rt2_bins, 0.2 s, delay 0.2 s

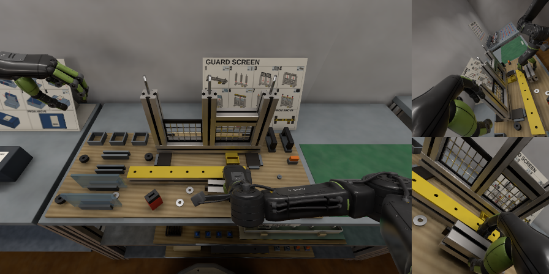R 381 -71 67, 14 0 -99, 99 -3 14, 41, tips 15 17 124, 23 73 125, 6 73 125, -10 41 58, -21 40 53. L 466 321 344, 11 -32 -94, -32 89 -34, 40, tips 15 -19 124, 24 -74 125, 7 -75 125, -10 -40 66, -21 -39 60. Base. Head 0 49. Camera 102 1 626, 66 0 -75, 0 -100 0

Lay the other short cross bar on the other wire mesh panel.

0 129 157 150 126 128 128 187 128 128 128 128 128 128 128 128 128 128 128 128 128 128 128 128 129 128 128 128 128 150 128 128 128 128 128 128 128 128 128 128 128 128 128 128 128 128 128 128 128 128
